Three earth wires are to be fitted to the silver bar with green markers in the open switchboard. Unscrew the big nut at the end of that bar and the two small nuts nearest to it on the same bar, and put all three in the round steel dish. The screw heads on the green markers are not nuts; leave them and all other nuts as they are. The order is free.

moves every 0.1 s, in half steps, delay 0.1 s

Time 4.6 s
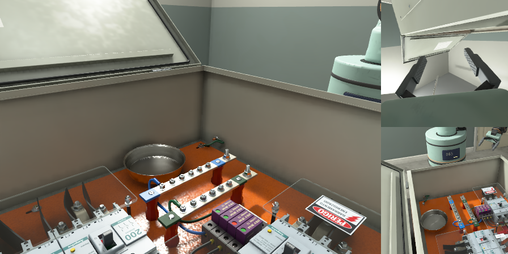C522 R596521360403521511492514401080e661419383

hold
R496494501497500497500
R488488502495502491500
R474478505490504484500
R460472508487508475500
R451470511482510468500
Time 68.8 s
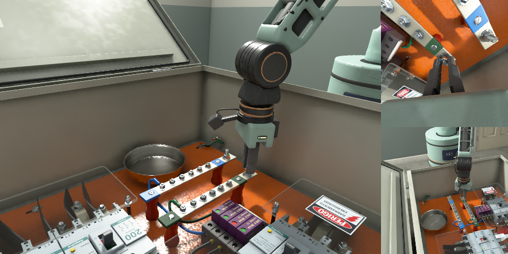C522 R534580371500600500466500594012e588447396

R499498498500348500500
R499498498498350501500
R499498498498350501500
R501498497499348498500e467500546
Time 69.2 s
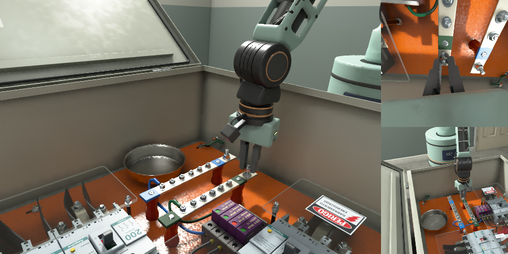C522 R533580371500600500408500539012e583446404

R501498497500348500500
R501498497500348500500
R501498497498348501500
R501498497499348498500
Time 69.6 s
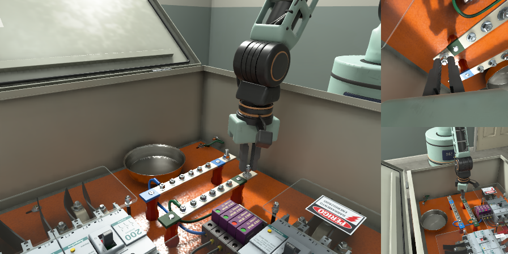C522 R533580371500600501409500459012e578446411

R503498497499348498500
R503498497499350498500
R504498499499356498500
R504498499500386500500
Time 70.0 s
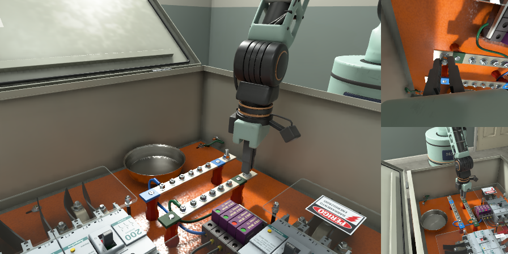C522 R533580371500600500467500405012e572448419

R504498499500424500510
R504498499500460500507
hold
hold
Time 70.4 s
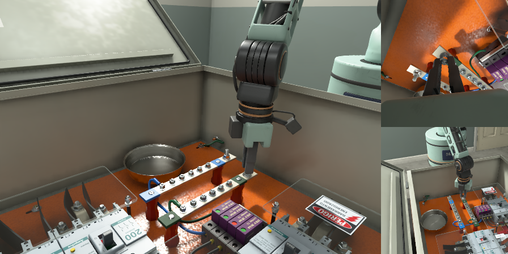C522 R533579370499600500510500400022e571449422

hold
hold
hold
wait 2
R500500500500546500500
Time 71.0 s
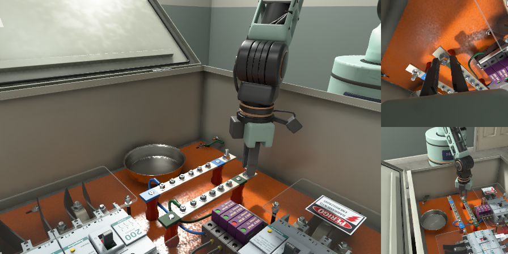C522 R534579370500600500511500401019e571449422

R500500500500592500500
R500500500500632500500
R500498500500646500500e532484448
R500498500500650500500
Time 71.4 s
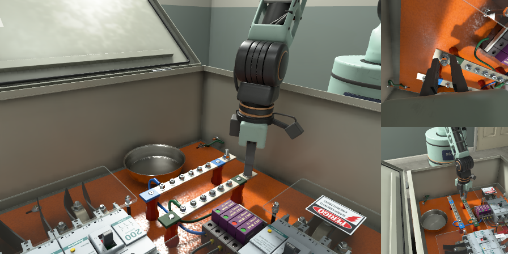C522 R534580371500600500456500410019e574448417

R500498500500652500500
R500498500501652502500
R498498501501652502500
R500498500500652500500
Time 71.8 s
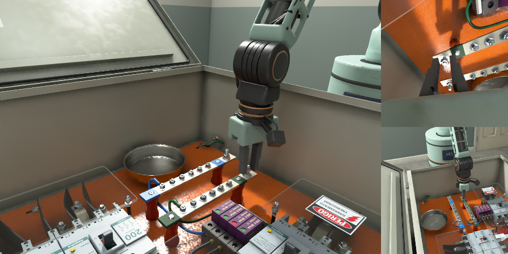C522 R534580371500600500404500471019e579446409

R500500500500652500500
R500500500500652500500
R500500500500652500500
R500498500500652500500
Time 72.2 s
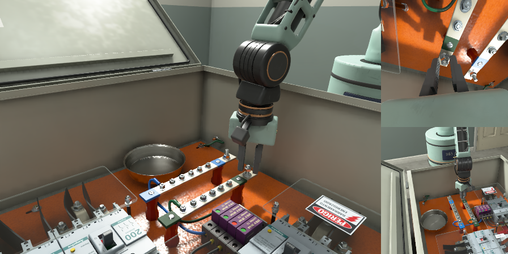C522 R534580370500600500414500551019e584446401

R501498502500652500500
R500498500500652500500
R500500500500652500500
R500500500500652500500e542518447
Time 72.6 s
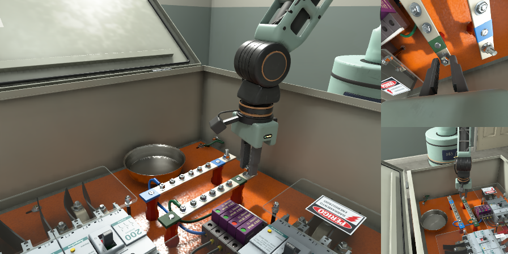C522 R534580371500600500469500595019e588447396

R500498500502650499500
R500498500502650499500
R500498500500644500500
R500498500501614502500
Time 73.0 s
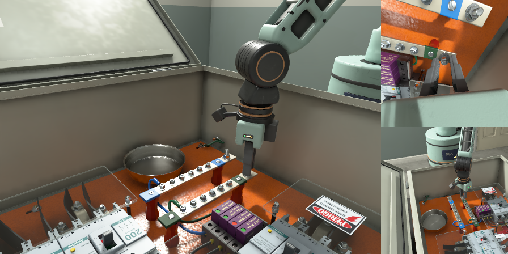C522 R534580371501600500548500588019e595450388

R502500499501576502489
hold
R500500500500506500500
R499498503500456500500
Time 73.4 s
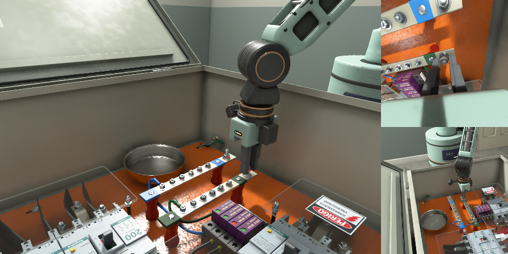C522 R534580370500600500580500560013e599452384

R501498502500408500500
R499498503500372500500
R498498501500356500495
R498498501500350500504
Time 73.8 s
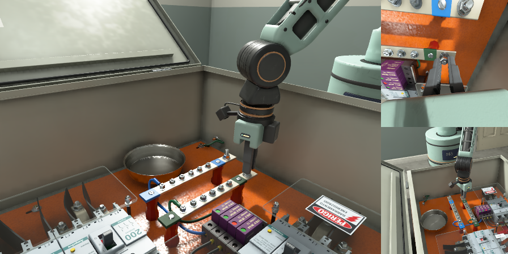C522 R534580371500600500536500593012e594449388

R498498501500350500500
R498498501500348500500
R499498498499348498500
R499498498499348498500
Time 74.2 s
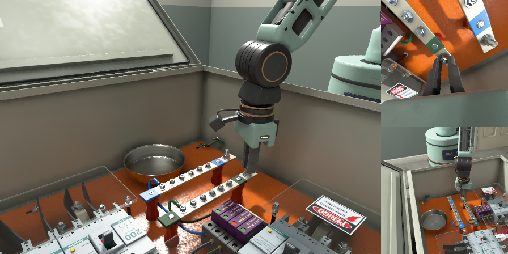C522 R534580371500600500456500590012e589447396

R499498498499348498500
R499498498498348501500e467494546
R499498496498348501500
R499498496498348501500
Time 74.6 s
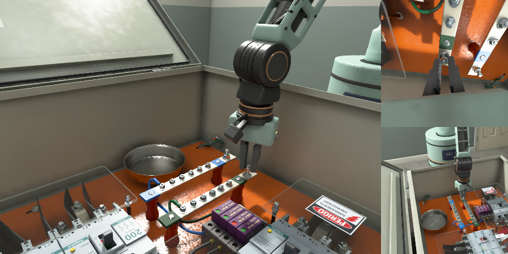C522 R533580371500600500404500530012e583446403

R501498496500348500500
R501498496500348500500
R501498497499348498500
R503498497499348498500
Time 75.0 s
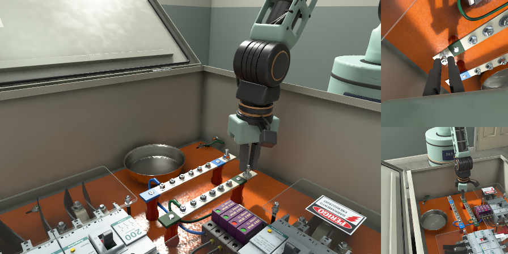C522 R533579371500600501413500450012e578446411

R503498497499348498500
R503498497499348498500
R503498497499354498500
R504498499499386498500
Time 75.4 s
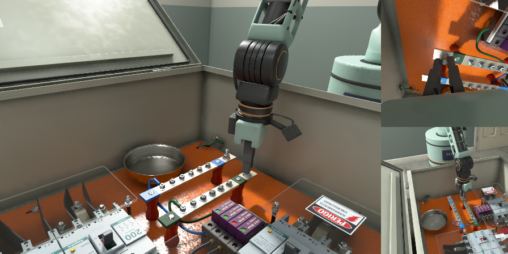C522 R533579371500600501477501403012e573448419

R504498499498424501510
R504498499498462501507
hold
hold
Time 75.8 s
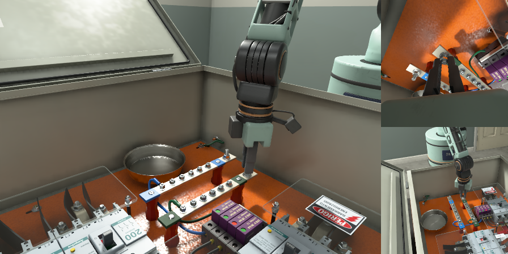C522 R533579371499600500510500401020e571449422

hold
hold
hold
hold
R500500500500546500500
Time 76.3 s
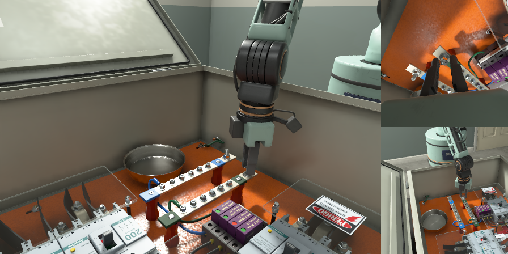C522 R533579371500600500510500401019e571449422

R500500500500592500500
R500498500500630500500
R500498500500644500500e532484448
R501498502499650498500
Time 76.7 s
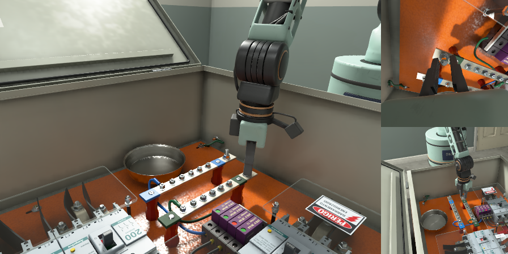C522 R533579371500600500456500410019e574447417

R500498500500652500500
R500498500500652500500
R500498500500652500500
R500498500500652500500
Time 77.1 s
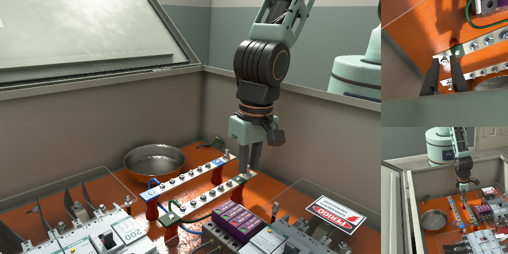C522 R533579371500600500404500471019e579446409

R500500500500652500500
R500500500500652500500
R500500500500652500500
R501498502500652500500
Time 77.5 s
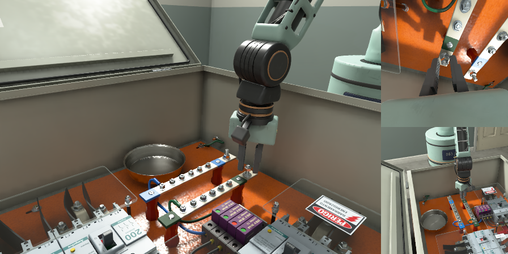C522 R533579371500600500414500551019e584446402

R501498502500652500500e540510445
R502498499500652500500
R502500499500652500500
R499498498500650500500
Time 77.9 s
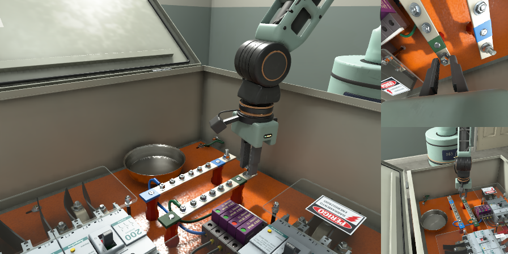C522 R534579371500600500479500598019e591447394

R498498501500650500500
R500498500500652500500
R500500500500646500500
R500500500500614500500
